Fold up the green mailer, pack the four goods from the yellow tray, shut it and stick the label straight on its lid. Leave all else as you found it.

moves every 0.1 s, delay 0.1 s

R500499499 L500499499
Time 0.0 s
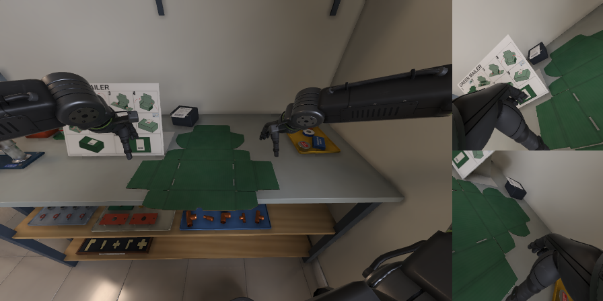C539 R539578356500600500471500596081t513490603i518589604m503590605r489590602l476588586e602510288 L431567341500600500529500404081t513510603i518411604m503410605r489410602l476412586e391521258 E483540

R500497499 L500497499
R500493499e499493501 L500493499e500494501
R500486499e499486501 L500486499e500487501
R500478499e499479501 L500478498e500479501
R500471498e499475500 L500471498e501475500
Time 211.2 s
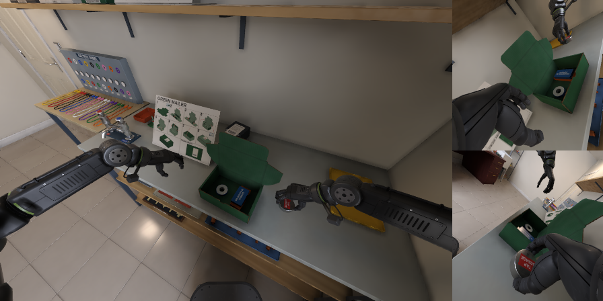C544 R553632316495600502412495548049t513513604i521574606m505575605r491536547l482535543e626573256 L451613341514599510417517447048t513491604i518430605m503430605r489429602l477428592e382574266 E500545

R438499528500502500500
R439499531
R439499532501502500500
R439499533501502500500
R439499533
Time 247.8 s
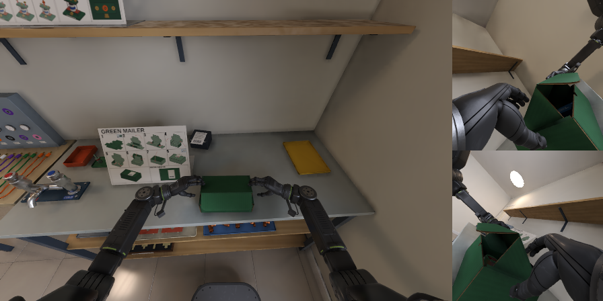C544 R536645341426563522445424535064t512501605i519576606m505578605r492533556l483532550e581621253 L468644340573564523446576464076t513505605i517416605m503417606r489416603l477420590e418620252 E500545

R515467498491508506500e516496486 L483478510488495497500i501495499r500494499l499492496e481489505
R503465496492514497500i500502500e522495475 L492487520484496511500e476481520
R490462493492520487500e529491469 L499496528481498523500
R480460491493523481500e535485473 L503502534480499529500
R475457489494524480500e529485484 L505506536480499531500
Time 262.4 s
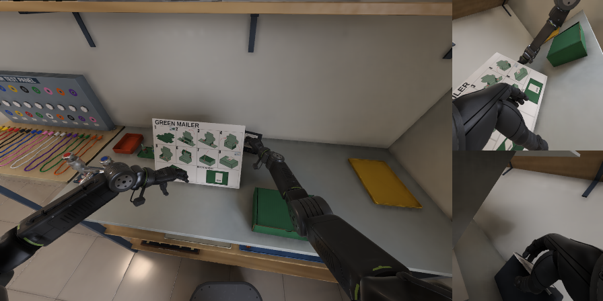C544 R530640404465569563466428561034t513516604i520562605m505563605r491533555l482532550e559603293 L454626330514599510421517442075t513504604i518417606m503417605r489416602l476417588e384587254 E500545

R502498498
hold
hold
hold
Rt500502500i500497500m500497500
Rt500505500i500495500m500495500
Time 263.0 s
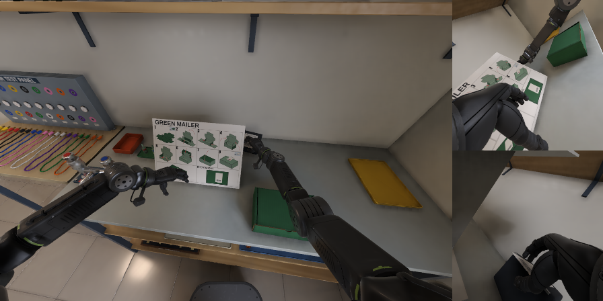C544 R531640404465569563466428561034t513516604i520562605m505562605r491533555l482532550e560603293 L454626331514599510421517442075t513504604i518417606m503417605r489416602l476417588e384587254 E500545

Ri500495500m500495500
Rt500504500i500495500m500495500
Rt500504500i500495500m500495500
Rt500504500i500495500m500495500
Rt500504500i500495500m500495500
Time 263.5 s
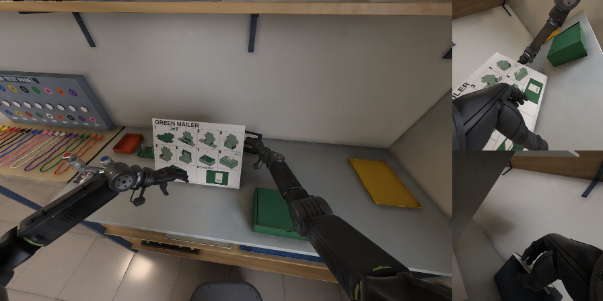C544 R531640404465569563466428561019t513522604i520554605m505554605r491533555l482532550e560603293 L454626331514599510421517442075t513504604i518417606m503417605r489416602l476417588e384587254 E500545

Rt500504500i500495500m500495500
Rt500504500i500495500m500499500
Rt500504500i500494500
Rt500504500i500499499
Rt500504500
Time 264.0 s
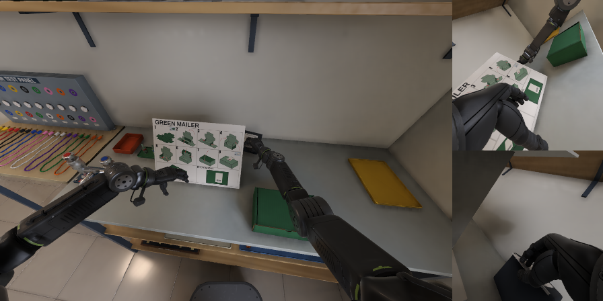C544 R531640404465569563466428561010t513528605i521550606m505552605r491533555l482532550e560603293 L454626331514599510421517442075t513504604i518417606m503417605r489416602l476417588e384587255 E500545

Rt500501500i499496499m500499500
R500499498t500506498i498492498m500495498r500500499
Rr500501498l501501499
Rt500506498i499493498l501501498
Rt500507498r500500498
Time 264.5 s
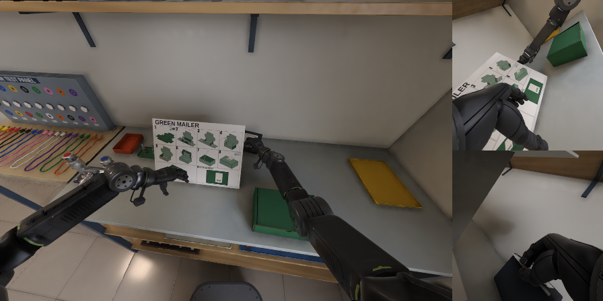C544 R531639404465569563466428560007t513530604i520548606m506550605r492534554l482533549e560603293 L454626331514599510421517442075t513504604i518417606m503417605r489416602l476417588e384587255 E500545

Rt500508498i499493498r500500498l500500498
Rt500509497i499492497m499496498r500500498l500500498
Rt501510496i498492497m499495498r500500498
hold
Rt501512496i498490497m500495498r500501498l500501498
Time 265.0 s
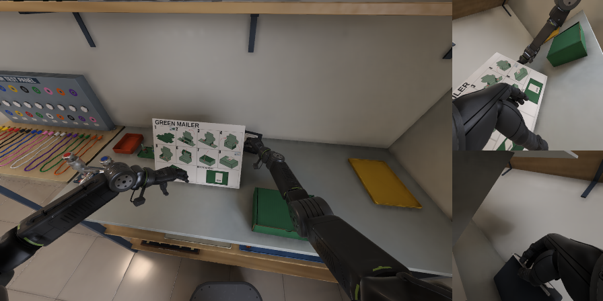C544 R531639404465569563467428560006t513531603i520548606m505550604r492534551l482533546e560603293 L454626331514599510421517442075t513504604i518417606m503417605r489416602l476417588e384587255 E500545

hold
Rt501513495i498489496m500494498r500501498
hold
Rt500514494i497488495r500501498l500501499
hold
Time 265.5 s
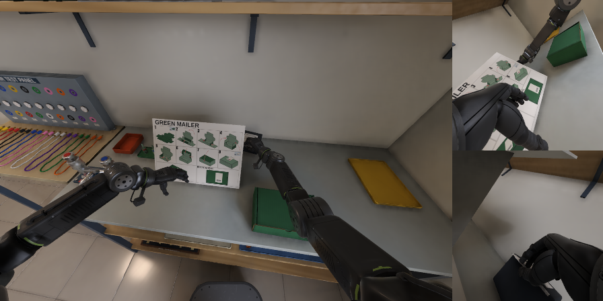C544 R531639404465569564467427560005t514532603i520548606m505549604r492535548l482535544e560603293 L454626331514599510421517442075t513504604i518417606m503417605r489416602l476417588e384587255 E500545

hold
R501497499
R501492499
R501488499t500512495l500500499
R501485498
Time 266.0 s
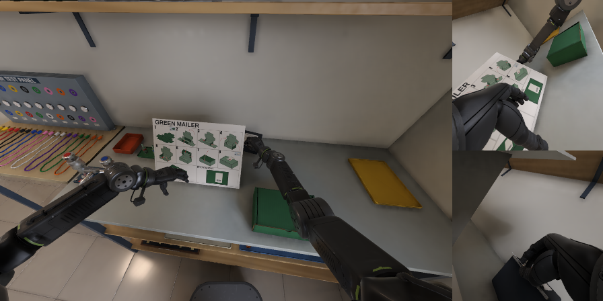C544 R531637404465569563467428560000t513534602i520547606m505546603r492536547l482535543e561604292 L454626331514599510421517442075t513504604i518417606m503417605r489416602l476417588e384587255 E500545

R502476497500498500500t500511496i498488495
R502467496500495500500m500499500 L501499498
R503460495500493500500t500509497i499492497m500498499e531489503
R503458495500492500500i499494498m500495497e532485505
R504459494500491500500t501507498i499496499
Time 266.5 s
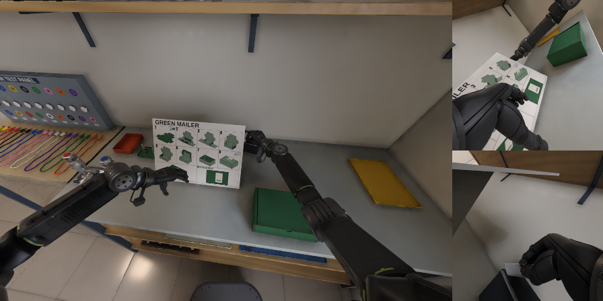C544 R531624403461569561463428558000t512536602i520543604m505546603r492536547l481535543e572602292 L454626331514599510421517442075t513504604i518417606m503417605r489416602l476417588e384587255 E500545

R506459492500491500500t502508497i498495498m499494497
R512464480500491501500
R519470466500492501500i499494497
R528479452499494500500t502510496i499493497m500494497
R534485445499495499500e557496460
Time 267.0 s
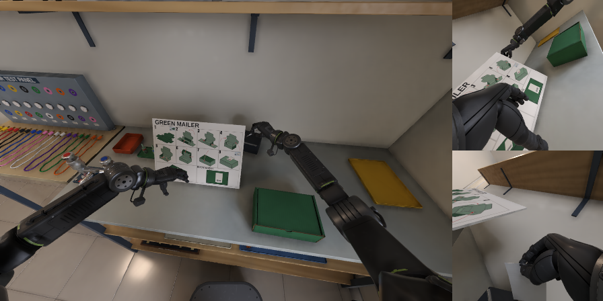C544 R537610393455569556456428554000t512535602i520543605m505545603r492536547l481535543e589598286 L454626330514599510421517442075t513504604i518417606m503417605r489416602l476417588e384587254 E500545

R538492442498497499500e556493455
R539496442497498498500m499493497e552489452
R540498442497499498500e548486450
R541499443497499498500e543483448
R542500443497499498500
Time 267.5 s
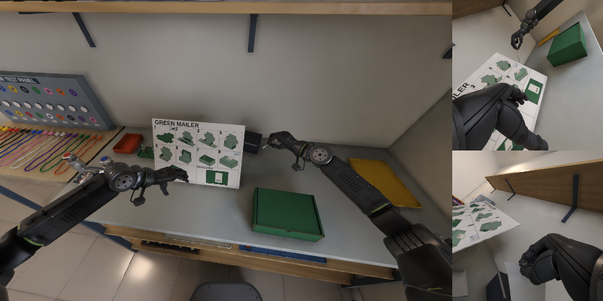C544 R553608369456573552453431555000t512535602i520543605m505545603r492536547l481535543e612593265 L454626331514599510421517442075t513504604i518417606m503417605r489416602l476417588e384587255 E500545

R542499443497499497500 L504499498
R542499443497499497500i498494498m499493496 L522498496499504502500
R541499443497499497500 L543497494499509504500
R541499444496499497500 L559496493498512506500
R542499444496499497500 L566496493498513506500
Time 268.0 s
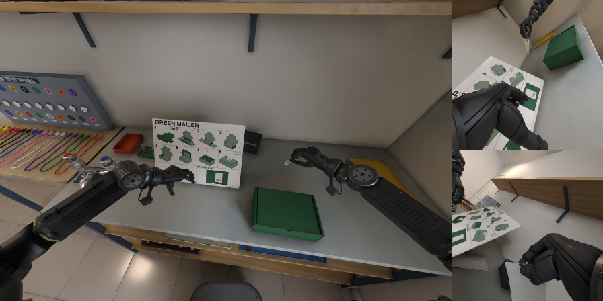C544 R571608345458577548450436558000t512535602i520543605m504544603r492536547l481535543e624583241 L465625329511599508416513448075t513504604i518417606m503417605r489416602l476417588e390593262 E500545

R542499444497499497500 L567495492498513506500
R541499444497500497500 L567495491498513506500
R535500446497500497500 L566494491498513506500e547509546
R525502450498500497500 L566495491498513505500e544495549
R506505458506500499500t502510497i498493497m501493495 L566495491498513505500e542481552
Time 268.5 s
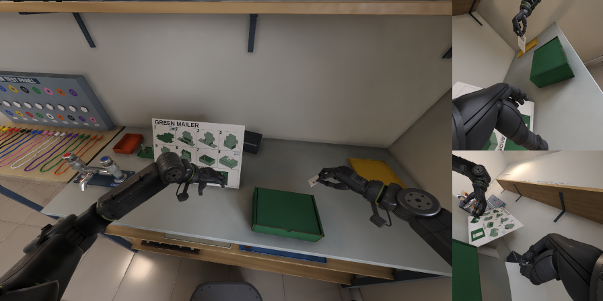C544 R586608322461581544447441561000t512535602i520543605m504544603r492536547l481535543e622582217 L494623326503600503406504465075t513504604i518417606m503417605r489416602l476417588e409599281 E500545

R487509466514500501500 L565495492498513505500e545475551
R468512474520499503500 L565495492498513506500e550474547
R454513479523499504500 L565495491498513505500e557477540
R447513483524499504500t501508497m499494496 L565495491498513505500e560472536
R447512485523499504500t501510496m499493496 L562496491498513505500e559466532
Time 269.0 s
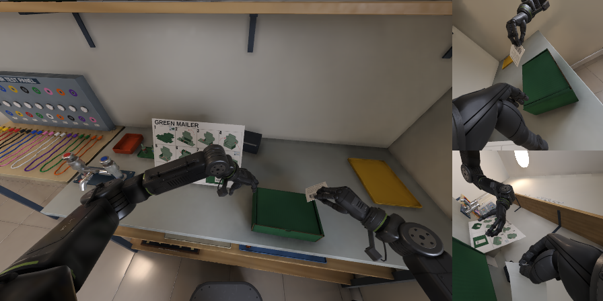C544 R573613311458565564449425543000t513535603i520543605m505543602r492536547l481535543e602600202 L522622323494600500401494484075t513504604i518417606m503417605r489416602l476417588e431589301 E500545

R461507489516499503500 L543497494e542472522
Rt502511496i498492497m499492495 L522498496
L506498498500501499500
R498500499t501505498i499495498m500495497 L500499499
Rt501506498m501496498
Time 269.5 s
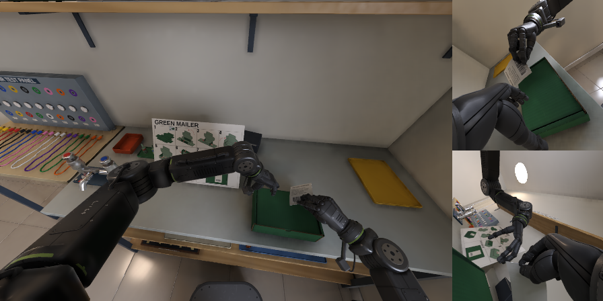C544 R563614309456554572451419531000t513534603i520543605m503543602r492536547l481535543e591607199 L533621321491600499401491492075t513504604i518417606m503417605r489416602l476417588e442581306 E500545

hold
hold
hold
R498500499 L497499500
hold
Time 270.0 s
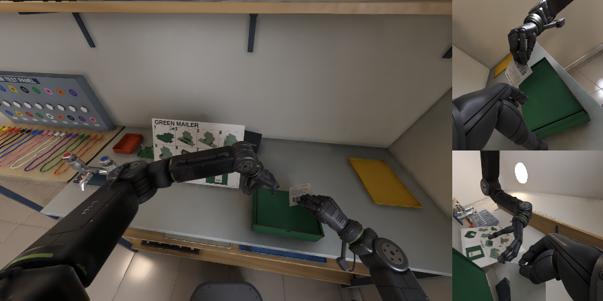C544 R563615309456554571451419531000t513534603i520543605m504543602r492536547l481535543e591607199 L533621322491600499401491492075t513504604i518417606m503417605r489416602l476417588e442582306 E500545

hold
hold
hold
R500500501496503512500
R500501503491506524500e487507499
R500502504487508533500
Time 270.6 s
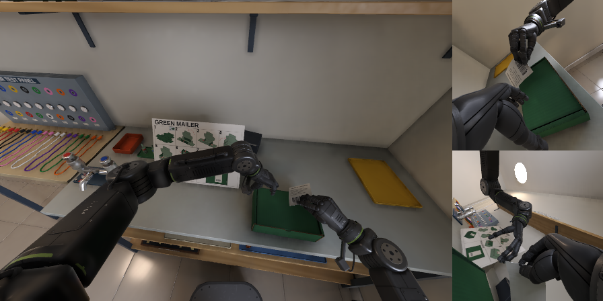C544 R563615310453553571457416534000t513534603i520543605m504543602r492536547l481535543e589609199 L533621322491600499401491492075t513504604i518417606m503417605r489416602l476417588e441581306 E500545

R500502504486508536500
R501502503486509536500
R501502503487509534500e482507496
R500501502491506524500
hold
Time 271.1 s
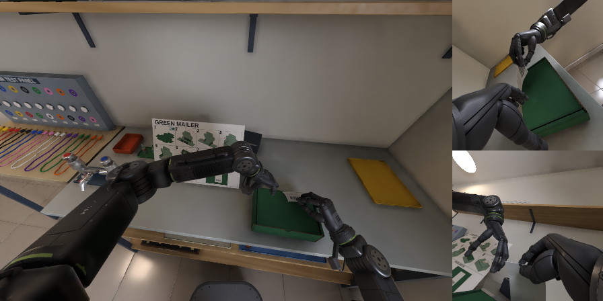C544 R564615312438538569507416554000t513534603i520543605m504543602r492536547l481535543e581612198 L533621322491600499401491492075t513504604i518417606m503417605r489416602l476417588e441582306 E500545

hold
hold
R499506499500501500500
R498511499500502501500
R498514496
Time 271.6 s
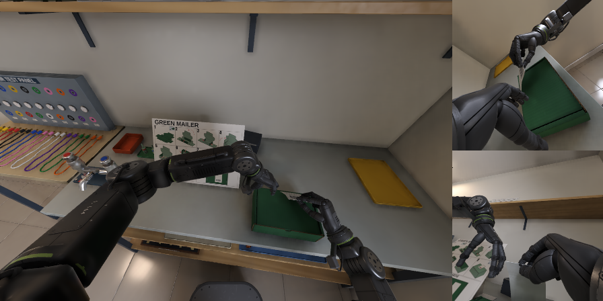C544 R564616312437536569514418555000t513534603i520543605m504543602r492536547l481535543e579613198 L533621322491600499401491492075t513504604i518417606m503417605r489416602l476417588e441581306 E500545

R497513493 L502501500
R498513490 L516507506
R498513489 L532514511
R498513489 L538518508
R498513489 L535520502
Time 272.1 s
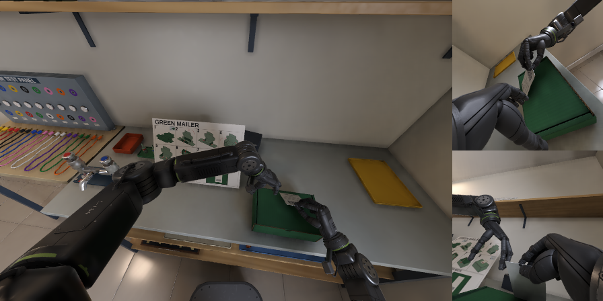C544 R563622309437535570516418555000t513534603i520543605m504543602r492536547l481535543e574613196 L540624324491600499401491492075t513504604i518417606m503417605r489416602l476417588e451582306 E500545

R498513490 L528520496
R497512491 L523519493e524502496
R497509494 L515512494e516499498
Le508497500
R499501498t500507498i499496499
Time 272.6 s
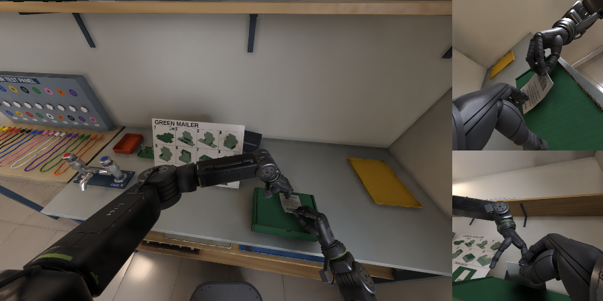C544 R562628306437535570516418555000t513534603i520543605m504543602r492536547l481535543e570614195 L550632323491600499401491492075t513504604i518417606m503417605r489416602l476417588e460584305 E500545

L500500499
hold
hold
L499503499
L499506499
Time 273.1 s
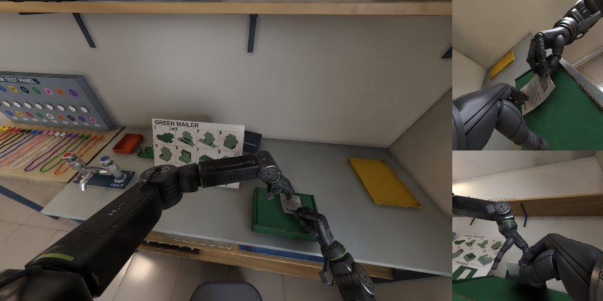C544 R562628306437535570515418555000t513534604i520543606m504543602r492536547l481535543e571614195 L551632323491600499401491492075t513504604i518417606m503417605r489416602l476417588e460584305 E500545

L499508499
L499509499
L499509499
L499508499
L499506499
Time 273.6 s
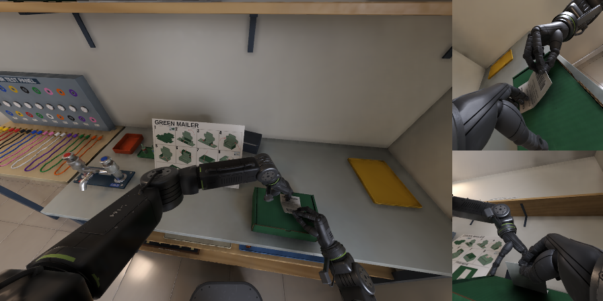C544 R562628306437535570515418555000t512534604i520543606m504543602r492536547l481535543e571614195 L551635323491600499401491492074t513504604i518417606m503417605r489416602l476417588e460585304 E500545

L498505499
hold
hold
Rt500504499i499498499m500498499
Rt499500500i500499500m500499500 Lm500500502
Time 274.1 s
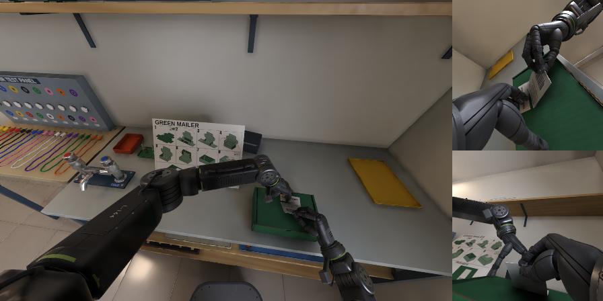C544 R562628306437535570515418555000t512534604i520543606m504543602r492536547l481535543e571614195 L551636324493600500401493492075t513504604i518417606m503417604r489416602l476417588e460586304 E500545

Rt500499500i500501500m500501500
Rt500498500i500502500m500502500
Rt500498500i500503500m500503500
Rt500497500i501508501m500503500 Lm501499502
Rt501490500i501514500m500510501r500500501l500499503
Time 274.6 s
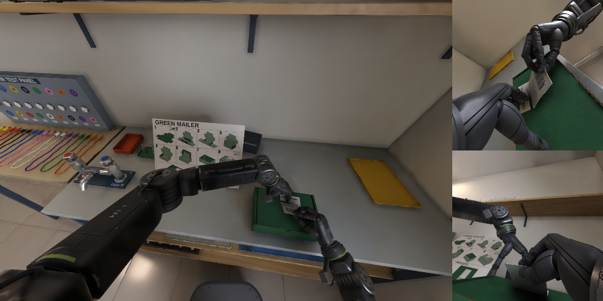C544 R562628306437535570515418555000t512531604i520543606m504546603r492536547l481535543e571614195 L551636324493600500401493492075t513504604i518417606m503417605r489416602l476417588e460586304 E500545

Rt501482500i501518500m500516502r500498505
Rt501475499i500519498m501520502l501498505
Rt502471498i500519499m501521502r500499503l500500503
Rt503470496i499519500m501520501r500500502l500500502
Rt504471495i500517500m501518500r500500502l500500501
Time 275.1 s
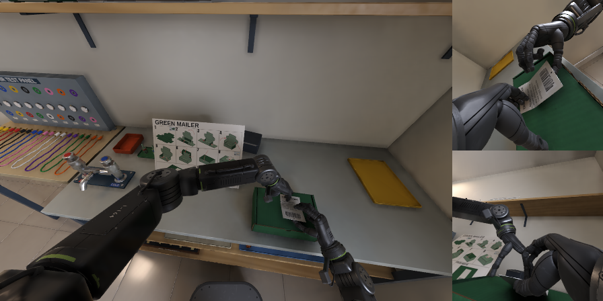C544 R562628306437535570515418555054t510503603i520568606m505571606r492534552l482534547e571614195 L551636323493600500401493492074t513504604i518417606m504418605r489416602l476417588e460586304 E500545

Rt506478495m500510500l500500501
Rm500504499r500500503l501499502 Lm500498501
Rt503488496r500500502
Rt500492497
Rt499494497
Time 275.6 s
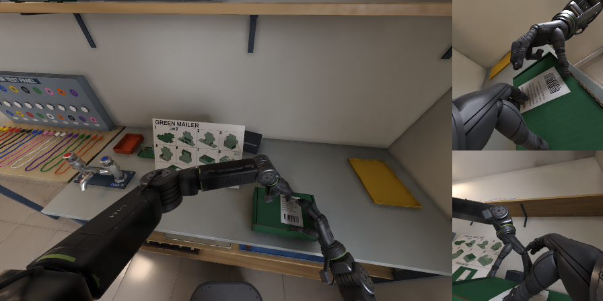C544 R563628306437535570515418555081t517487602i520582606m505583605r492534555l482533550e571614195 L551636324493600500401493492075t513504604i518417606m503417605r489416602l476417588e460586304 E500545

Rt498496498
R499500495t497497499e500497495
R497498486t496499500e497493488
R496496478t496500500e495489482
R497494475501499499500t496501500
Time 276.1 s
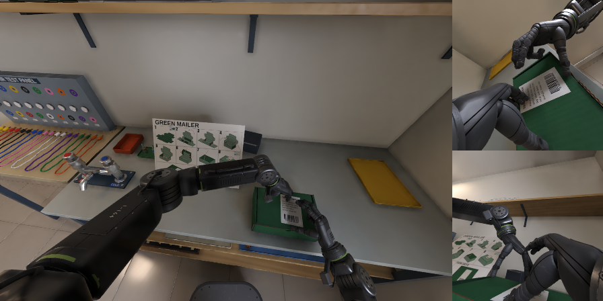C544 R562627303437535569515418555081t514488603i520582606m505583605r492534555l482533550e570612192 L551636324493600500401493492075t513504604i518417606m504417605r489416602l476417588e460586304 E500545

R501493479502493495500t498500500 Lm500499500
R506490487503484488500t500505501e525493502
R512490495504476481500t501506502e545494515
R515489499505472478500t501506501e558492524 Lm500500501
R516489501505470477500
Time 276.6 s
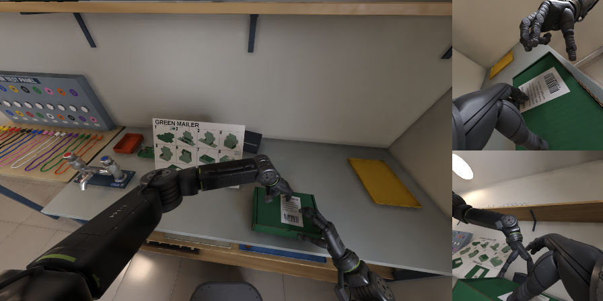C544 R564624297431543558492416553077t512493604i520582606m505583605r492534555l482533550e582608193 L551636324493600500401493492075t513504604i518417606m503416604r489416602l476417588e460586304 E500545

R515488502505470477500
R515489503505470477500e562477537 L498504500m500499502
R514491505505470477500e559473541
R513494507501474475500
R511496508496482472500
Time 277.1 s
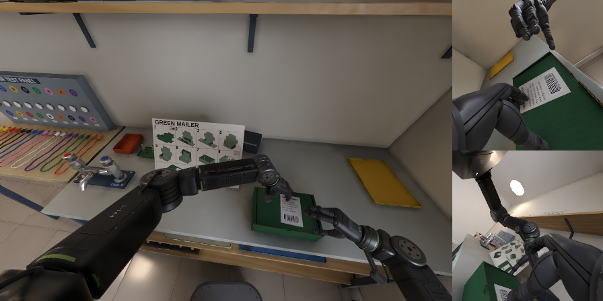C544 R570621297430564531444423532074t512496604i520582606m505583605r492534555l482533550e608598209 L551636324493600500401493492075t513504604i518417606m503417605r489416602l476417588e460586304 E500545

R509497510491491469500
R508500511489498467500
R507502513487501466500
R507505515487503465500 Lm500498501
R507507517487503465500
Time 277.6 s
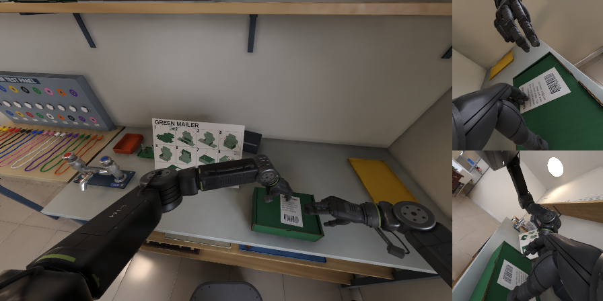C544 R575622301465593512413463533074t512496604i520582606m505583605r492534555l482533550e623580220 L551636324493600500401493492075t513504604i518417606m503417605r489416602l476417588e459586304 E500545

R506509517487503465500
R504514519490502471500
R502521520494502481500
R502524518497501490500
R502524513499501496500 Lm500498501
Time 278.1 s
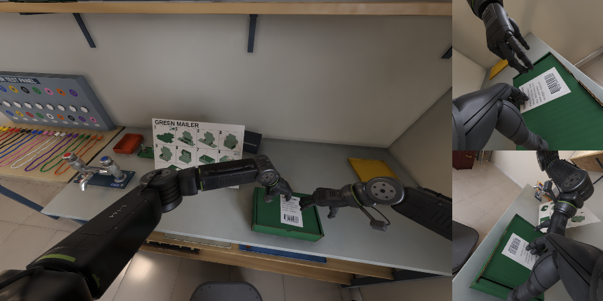C544 R579628309506600497408506538074t512496604i520582606m505583605r492534555l482533550e630552246 L551636323493600500401493492075t513504604i518417606m504417605r489416602l476417588e459586304 E500545

R501520508
R500517504
R500512501
R500507500
Rm500500501
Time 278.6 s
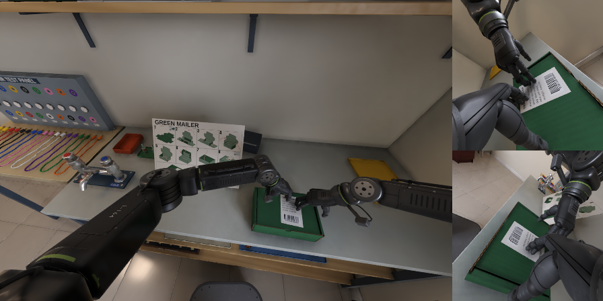C544 R579636311507600496408508539074t512496604i520582606m506583604r492534555l482533550e628546256 L551636323493600500401493492075t513504604i518417606m504417605r489416602l476417588e459586304 E500545

hold
Lm500498501
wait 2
Rm499501502 L498504500
R500502499 L498503500
R499502495 L499503501
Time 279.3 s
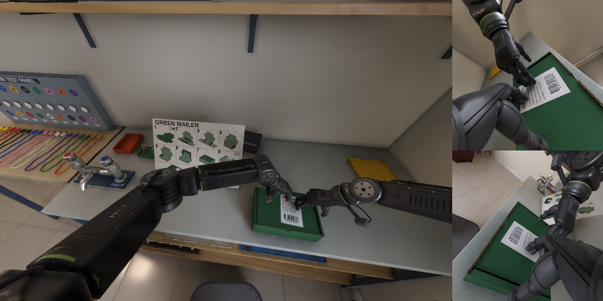C544 R579636312507600497408507539074t512496604i520582606m506582605r492534555l482533550e629546256 L551636324493600500401493492075t513504604i518417606m503416605r489416602l476417588e460586304 E500545

R497502490 L499503502m500499501
R495502486m500502501 L499503503
R494502483 L498503503
R494502482 L498503503
R494502482 L498503504
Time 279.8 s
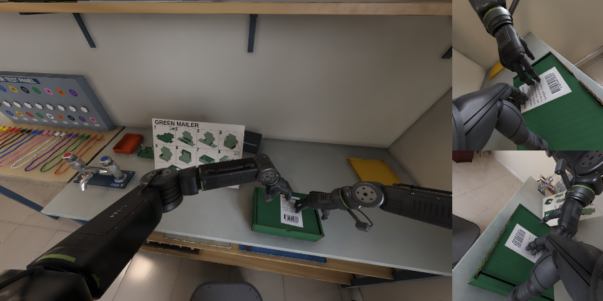C544 R578636308507600497408507539075t512496604i520582606m503584606r492534555l482533550e630548251 L551635324493600500401493492075t513504604i518417606m505417605r489416602l476417588e460586304 E500545

R495502483m503500501 L498502504m498499500
R494502483 L498503504
R494502482m503499500 L499503503m497500500
R494502481m504498500 L499502503
R495501481
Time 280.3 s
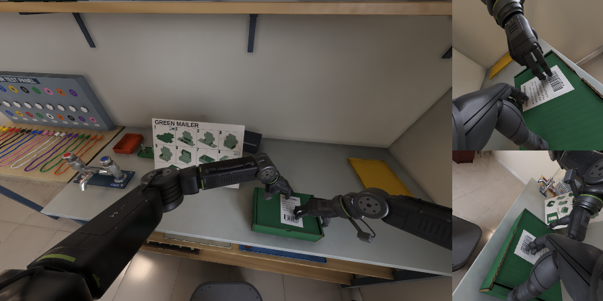C544 R575636302507600497408507539075t512496604i520582606m504585605r492534555l482533550e630562237 L551636325493600499401492492075t513504604i518417606m504416605r489416602l476417588e460585304 E500545

R495501483
R496501488 L498503501m498501501
Rm500498500
hold
hold
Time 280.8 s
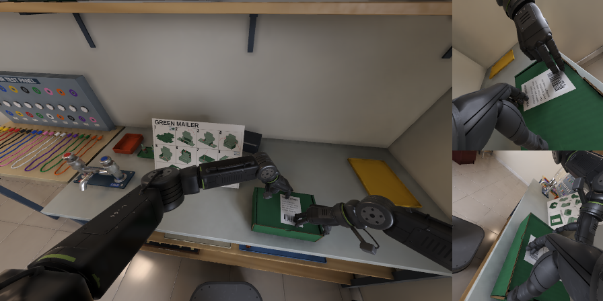C544 R574636297507600497408508539074t512496604i520582606m507583605r492534555l482533550e629567232 L551636326492600499401492492075t513504604i518417606m502415605r489416602l476417588e461585304 E500545

Lm500502502
Rm500499501
R499495499 L498497500m500502502
R499485499m499499501 L498487499m500503501e500485507
R502472499 L495475499e495477511
R507463497m499500500 L490463497m501501499e489473513
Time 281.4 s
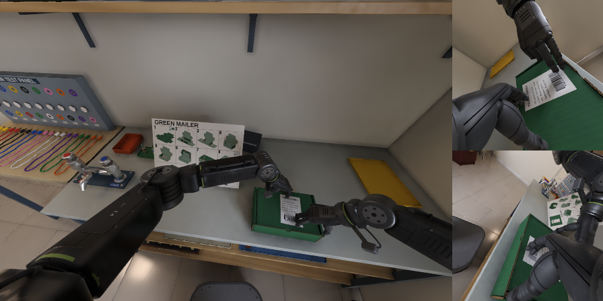C544 R574632296507600496408508539074t512496604i520582606m506582606r492534555l482533550e628568229 L551632326492600499401492492074t513504604i518417606m503418606r489416602l476417588e459582305 E500545

R516461494502506503500m500501499 L477462490500496498500m501499499e471482510
R528466491505515508500m500501499 L462469478501490494500e449496504
R539472488508524512500 L449478467502484491500e431507496
R546477486510529514500 L442483460503481489500
R541483486508526512500 L439486457503480488500
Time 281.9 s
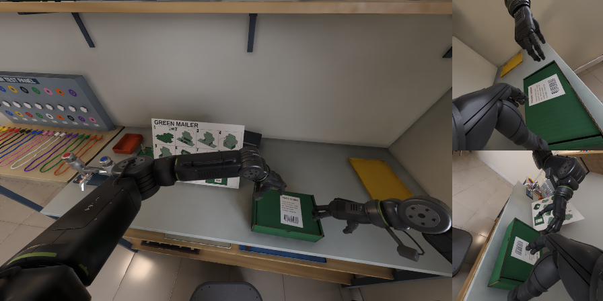C544 R586618294495600504419494559074t512496604i520582606m506583605r492534555l482533550e619581207 L536620317500600502403501477075t513504604i518417606m504417605r489416602l476417588e438580307 E500545

R526491491 L439487457503480488500
R511497496502507503500 L450490464502484490500
L469493478501490494500
hold
hold
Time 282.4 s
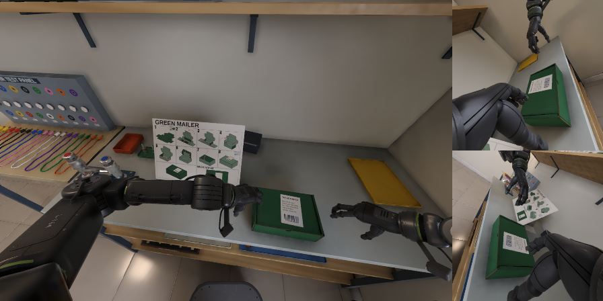C544 R593616292490599510429486569074t512496604i520582606m506583605r492534555l482533550e614585201 L519616305512599506410514458075t513504604i518417606m504417605r489416602l476417588e418586298 E500545

hold
L499500499
R499499498
hold
R499499499 L498500499
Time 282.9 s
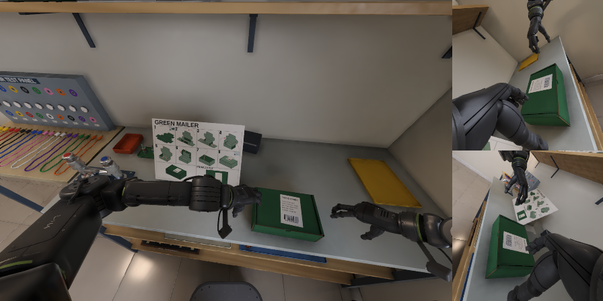C544 R593616292490599510429486569074t512496604i520582606m506583605r492534555l482533550e613585201 L518616305512599506410513458075t513504604i518417606m504417605r489416602l476417588e417586297 E500545

hold
hold
L517507511498508505500
R497500501499499499500 L536514523497516509500
R487507512495490493500 L551518533496522513500
R476515524491481487500 L556519535497523513500
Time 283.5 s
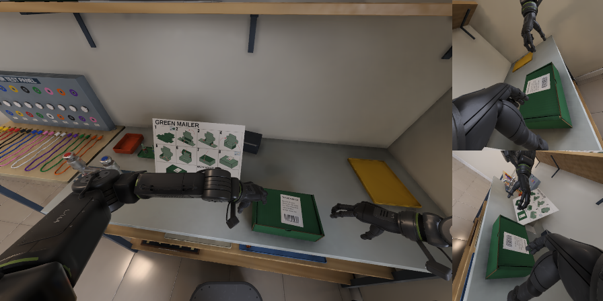C544 R592616294491599508427488567074t512496604i520582606m506583605r492534555l482533550e616584204 L528620311504600502404504471075t513504604i518417606m504417605r489416602l476417588e429582304 E500545

R468521531488474482500 L553520531497520512500
R465524530488473482500e542435597 L547522523498516509500
R469528522492480486500e528429590 L538523511499510505500
R474530513496489492500 L530524502
R483528505499496497500 L520522497
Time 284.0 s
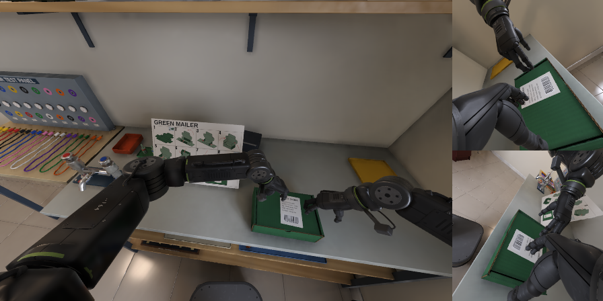C544 R579628304513599493410515540074t512496604i520582606m506583605r492534555l482533550e630559238 L546630319491600498401490492075t513504604i518417606m504417605r489416602l476417588e453580307 E500545

R490524501 L511519496
R496519500 L505516497
R498515500 L501514498
R498510499 L499509499
R499505499 L498506499
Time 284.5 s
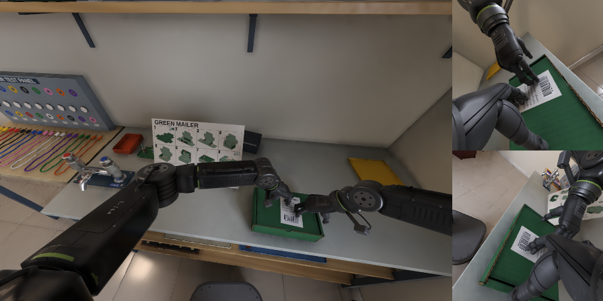C544 R577636305513599494409515540074t512496604i520582606m505582604r492534555l482533550e630549251 L550636319492600499401492492074t513504604i518417606m504418605r489416602l476417588e457583306 E500545

Lm500499501
Rm500503501 Lm500499501
Ri500501500m500503502
hold
Ri499502499m500504502
R501502499i499500500 Lm500498502
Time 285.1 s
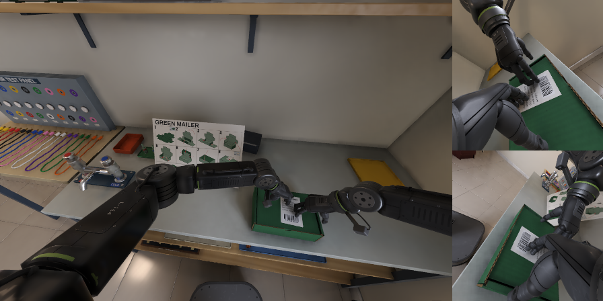C544 R577636306512599495409513540073t512496604i520583606m505581605r492534555l482533550e630549251 L550636320493600500401493492074t513504604i518417606m503418604r489416602l476417588e458583306 E500545

R500502497m500505502 L498503500m500497502
R499503495
R498503492m500506501 L499504501
R497503489m501506501 L499504501
R497503487m502506501 L499504501m499496501
